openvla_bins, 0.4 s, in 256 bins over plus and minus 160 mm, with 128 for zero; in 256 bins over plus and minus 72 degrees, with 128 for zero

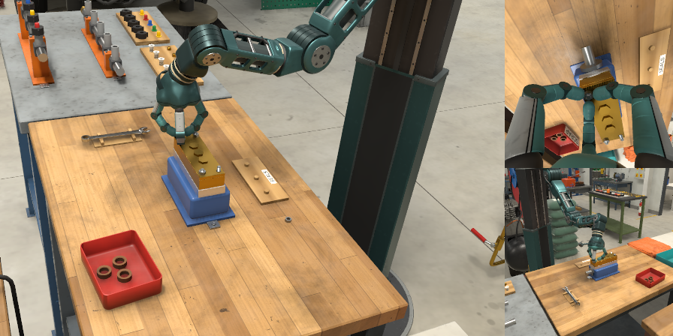R -159 -67 1322, -2 83 56, 92 24 -32, 16, tips 0 -17 136, 14 8 136, -14 8 136. Base. Camera 807, 9 -83 -55

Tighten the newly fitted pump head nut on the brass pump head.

128 128 128 133 80 97 28 128 128 128 128 128 128 128 128 128 128 128 128
